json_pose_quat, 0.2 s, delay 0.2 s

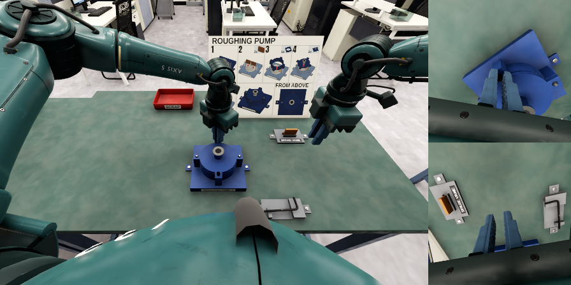R 466 -200 145, 0 0 -100, -99 -17 0, 14. L 481 64 79, 0 -1 -100, -63 -78 1, 9. Base. Head 10 49. Camera 106 13 487, 65 11 -75, 17 -99 0
{"right": {"position": [0.466, -0.200, 0.145], "rotation": [0.001, -0.764, 0.645, -0.001], "gripper": 0.014}, "left": {"position": [0.481, 0.064, 0.079], "rotation": [0.005, 0.943, -0.331, -0.001], "gripper": 0.009}, "base": [0.000, 0.000, 0.000], "head": [0.170, 0.852]}

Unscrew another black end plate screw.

{"left": {"position": [0.480, 0.066, 0.079], "rotation": [-0.001, 0.988, 0.155, -0.005], "gripper": 0.000}, "head": [0.170, 0.851]}
